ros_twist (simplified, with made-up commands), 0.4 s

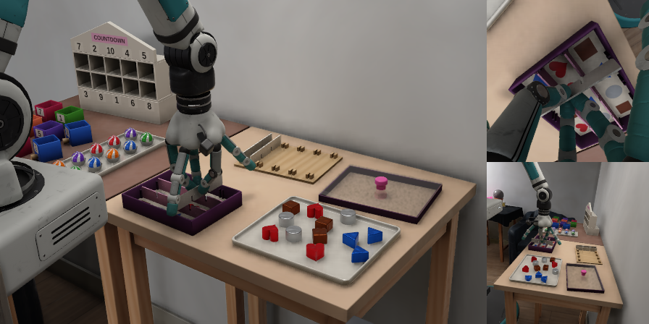R 459 -69 58, 1 2 -100, 21 98 2, 2, tips 0 -8 146, 102 -33 138, 7 7 148, -6 7 147, -106 -35 135. Camera -480 -670 613, 80 43 -42, 46 -89 -4

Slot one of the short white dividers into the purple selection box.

twist: {linear: {x: 0.001, y: 0.003, z: -0.016}, angular: {x: 0.11, y: -0.01, z: -0.04}}
gripper: {position: 0.000}
thumb: {thumb_x: 0.000, thumb_y: 0.000, thumb_z: 0.000}
index: {index_x: 0.000, index_y: 0.000, index_z: 0.000}
middle: {middle_x: 0.000, middle_y: 0.000, middle_z: 0.000}
ring: {ring_x: 0.000, ring_y: 0.000, ring_z: 0.000}
little: {little_x: 0.000, little_y: 0.000, little_z: 0.000}
